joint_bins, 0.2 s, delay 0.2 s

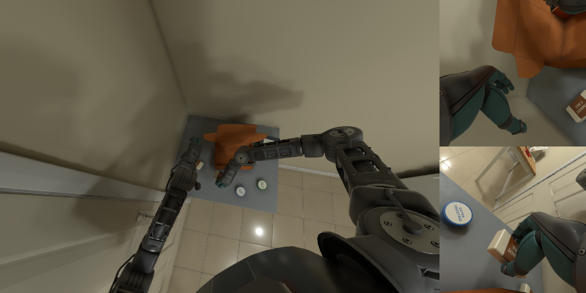R joints 46 46 -96 97 98 -38 -109, 333 -100 87, 25 22 -94, -69 73 -1, 45, tips 15 12 124, 21 72 125, 4 73 125, -13 73 121. L joints 10 15 -46 112 -8 -59 -18, 494 6 256, 57 26 -78, -50 87 -7, 73, tips 15 -3 125, 21 -91 125, 4 -91 125, -12 -92 122. Torso joints 733. Base. Head -24 68. Camera 212 -23 912, 34 -15 -93, -41 -91 0

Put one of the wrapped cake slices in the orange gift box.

130 149 129 141 121 147 155 80 128 128 128 128 128 128 128 128 128 128 128 128 123 121 127 104 116 144 137 194 128 128 128 128 128 128 128 128 128 128 128 128 128 128 128 128 128 128
